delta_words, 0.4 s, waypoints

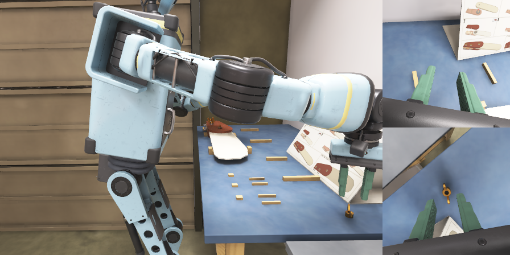R 376 281 505, 0 100 1, -91 0 42, 33. L 296 180 1096, 74 57 -36, -44 0 -90, 35. Base. Camera 348, 0 23 97, 100 2 0

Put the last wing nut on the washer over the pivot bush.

R right 2 down 56 away 2 tipaway 0 L right 0 B500500500
